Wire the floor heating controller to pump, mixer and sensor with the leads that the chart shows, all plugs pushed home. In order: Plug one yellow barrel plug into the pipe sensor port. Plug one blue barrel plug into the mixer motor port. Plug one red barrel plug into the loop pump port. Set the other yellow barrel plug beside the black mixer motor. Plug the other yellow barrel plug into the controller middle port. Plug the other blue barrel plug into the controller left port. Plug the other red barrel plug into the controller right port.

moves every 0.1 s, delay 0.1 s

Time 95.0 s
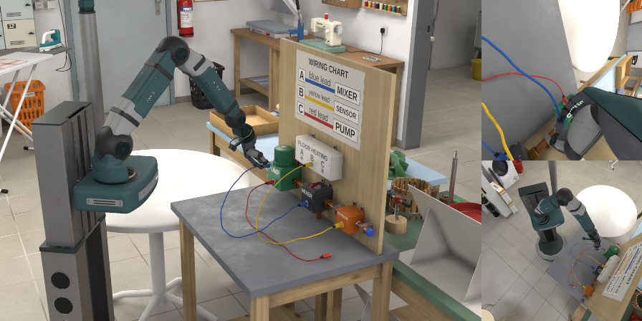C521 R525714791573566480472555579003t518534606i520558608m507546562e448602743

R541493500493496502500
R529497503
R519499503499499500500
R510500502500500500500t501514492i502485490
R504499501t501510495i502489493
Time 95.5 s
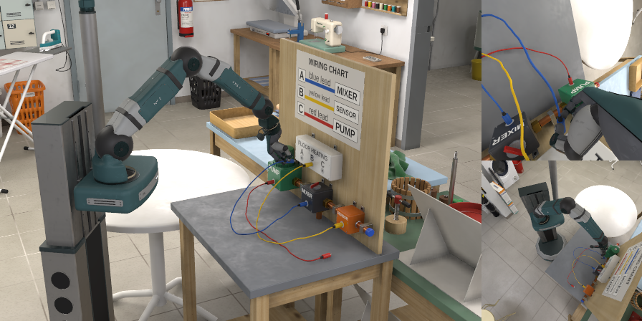C521 R542711792572566477467561572003t518534606i519559608m507546562e455609744

R501500500t500506497i500492495m500500499
hold
hold
R500500500m500500501
hold
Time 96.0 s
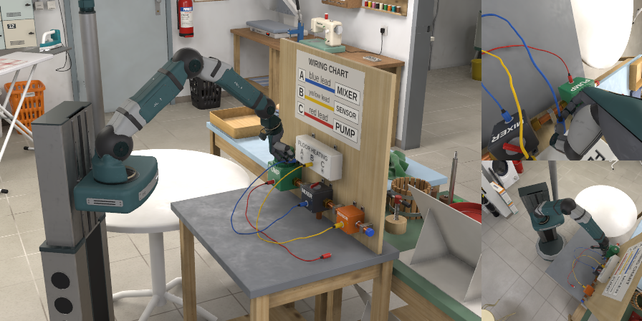C521 R543711792572566477467561572004t518533606i518559608m507546562e455609745

hold
hold
R501499501502496493500
R502499502504493487500
R503499502503493488500t500507497i502491495
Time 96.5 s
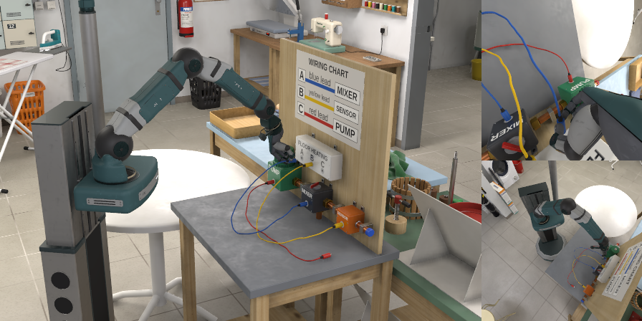C521 R543711793577561481468562572004t518533606i518559608m507546563e454608744

R504499503502496492500t500506497i502492495
R507500504501498496500
R508500504
R508499504
R507499503
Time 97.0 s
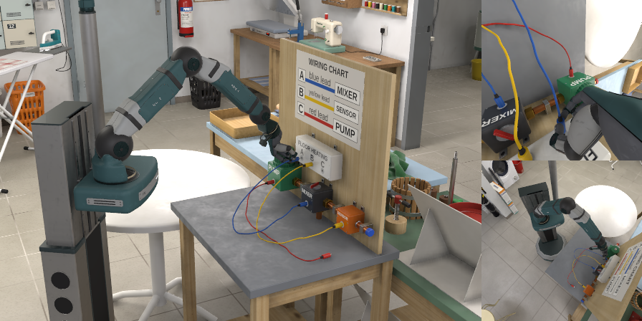C521 R547710795583554487471563572004t518533606i519559608m507546563e455609744

R506500502
R506499501t500507497i501491495
Rt500509496i501489494
Rt500510495i502488493
R504499501t500512494i503486492
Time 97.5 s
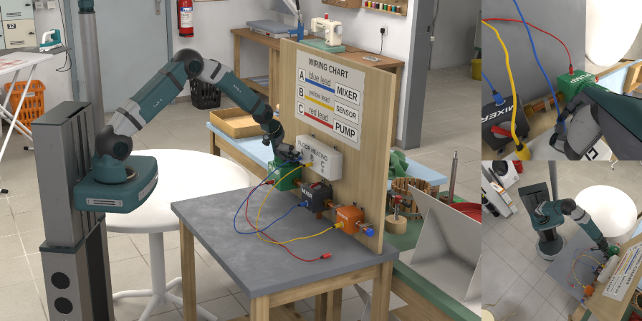C521 R548711795583554487470563571004t519533606i518559608m507546563e456610745

Rt500514493i503485491
Rt501515492i503483489
hold
Rt501517491i504482488
R505498501t501519490i504481487
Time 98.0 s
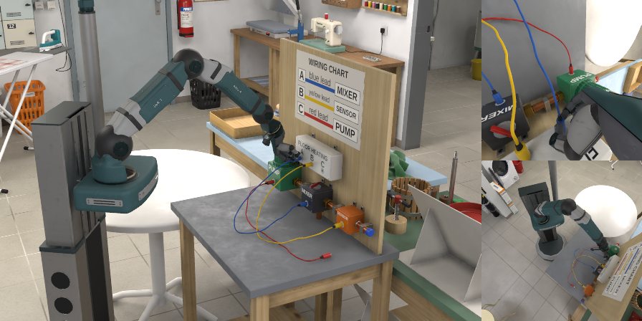C521 R548711796583554487470563571004t519533606i518559608m507546563e456610745

R507498501t501519489
R509498501
R511498502i504480487
R512497502
R511497501
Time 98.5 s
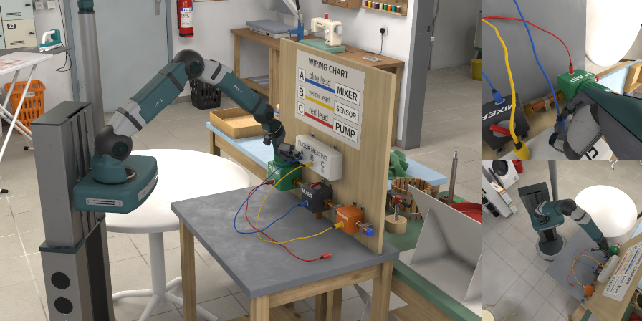C521 R550710796583554487470564571004t520533606i519559607m507546563e457611745

R510497500501501499500
hold
R507498499
R504499498
R502500498
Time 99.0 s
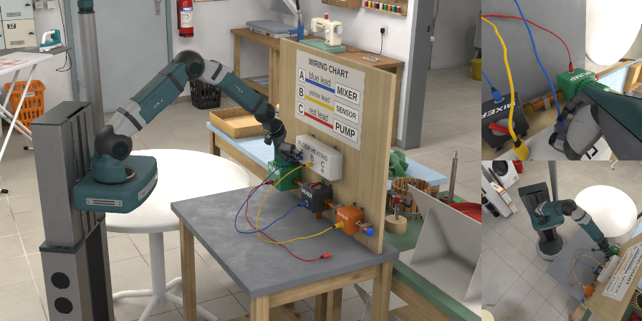C521 R550710796583553487471564571004t520534606i519559607m507546563e456611745

R500500498500500500500
R500500499
hold
hold
Rt501510495i502489495
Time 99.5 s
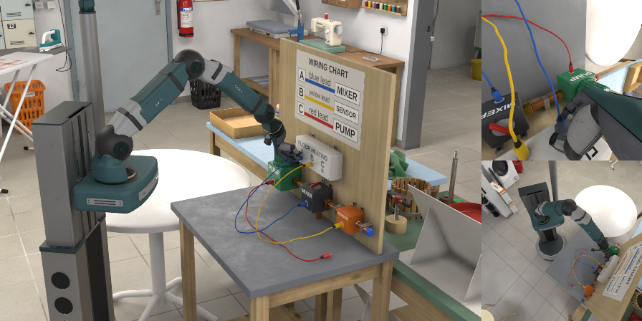C521 R550710796584553487470564571004t519534606i519559608m507546563e456611745

Rt500500499i500499500
Rt500498500i500502500
Rt500495502i499504500
Rt499492502i499508499m500499503
Rt499495501i499508500m500499506
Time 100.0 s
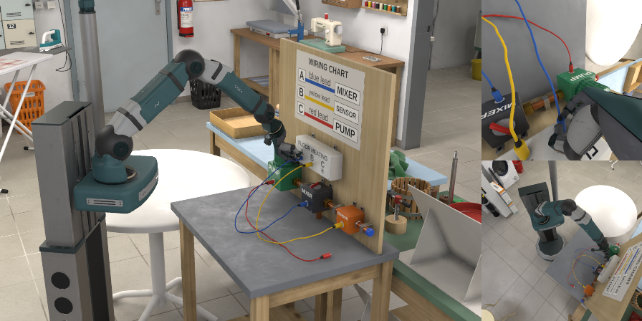C521 R550710796584553487471564571009t519530607i518562608m507546563e456611745

Rt498498499i499504500
Rm500500506
Rm500499505
Rm500499505
R498498500
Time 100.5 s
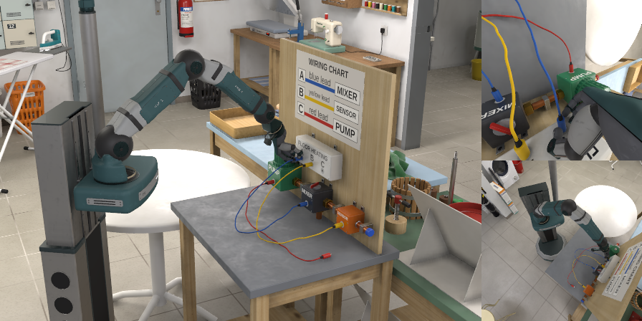C521 R550710796584553487471564571014t517526606i517568608m507544572e456611745

R496495501
R493490502500499500500
R489484503
R486478499501501501500t499495500i499505500
R483471491504505502500
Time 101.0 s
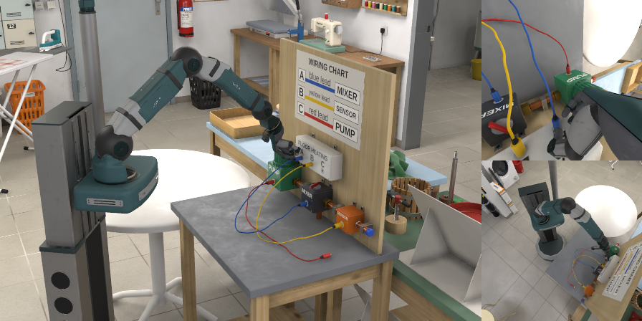C521 R546705797584554488470563571014t517526606i517568608m507543574e452606743

R486476477507513503500t500496500
R495488461511522505500
R504501453514529507500
R509508452516532507500
R511512455517532507500
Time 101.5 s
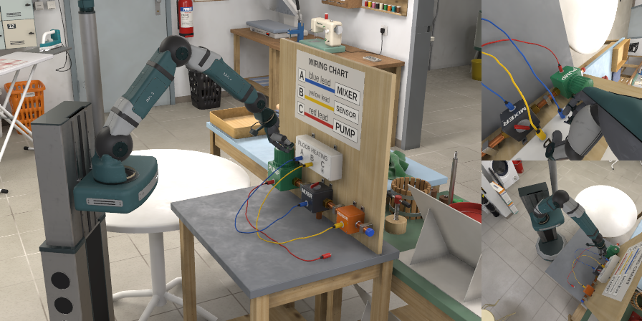C521 R542699780571564472494546588021t517521606i517572608m507543574e448598734

R511513457518532506500
R511514460519532506500
R511515461519532506500
R511515462519532505500
R511515463520532505500
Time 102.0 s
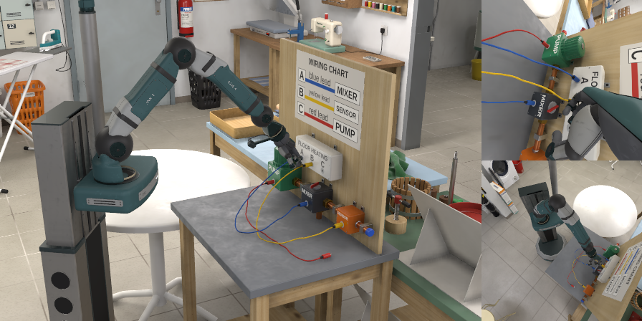C521 R547707758542583462544517588021t517521606i517572608m507543574e453599727

R510516464521532504500
R510517465521532503500
R510517465522532502500
R510518465522532502500
R510520465522531502500
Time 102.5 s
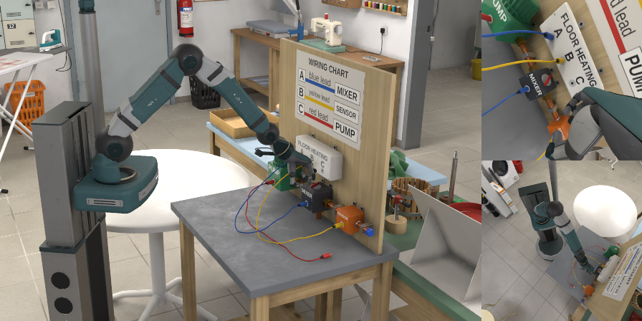C521 R551716741518596481587493549021t517521606i517572608m507543574e459603720

R510522465522531501500
R509522465522530500500
R509524465523530499500
R509527466523530499500
R510530466523529498500
